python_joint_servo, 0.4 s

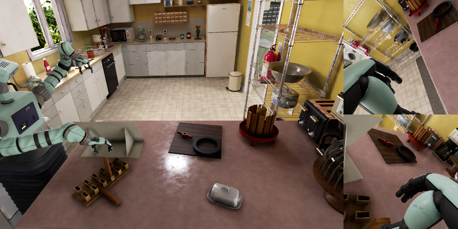R joints 89 60 -79 72 117 -57 27, 634 -220 216, -3 17 -98, 94 34 3, 49, tips 13 9 104, 20 70 105, 5 70 105. L joints 102 100 -48 114 146 -133 104, 358 351 455, 0 1 -100, -96 -29 0, 39, tips 13 -4 105, 13 -75 105, 5 -36 62. Torso joints 321. Base. Camera 1079 -1009 879, -8 86 -50, 100 6 -5
right.servo_j([1.553, 1.055, -1.376, 1.256, 2.043, -1.000, 0.477])
right.gripper.move(0.049)
right.move_thumb(0.013, 0.009, 0.104)
right.move_index(0.020, 0.070, 0.105)
right.move_middle(0.005, 0.070, 0.105)
left.servo_j([1.789, 1.751, -0.833, 1.991, 2.545, -2.318, 1.821])
left.gripper.move(0.039)
left.move_thumb(0.013, -0.004, 0.105)
left.move_index(0.013, -0.075, 0.105)
left.move_middle(0.005, -0.036, 0.062)
torso.move(0.321)
base.move(0.000, 0.000, 0.000)

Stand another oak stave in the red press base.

right.servo_j([1.510, 0.998, -1.284, 1.132, 2.208, -1.124, 0.076])
right.gripper.move(0.036)
right.move_thumb(0.013, 0.015, 0.104)
right.move_index(0.020, 0.062, 0.105)
right.move_middle(0.005, 0.062, 0.105)
left.servo_j([1.794, 1.750, -0.833, 1.988, 2.550, -2.324, 1.824])
left.move_middle(0.005, -0.037, 0.062)
torso.move(0.320)
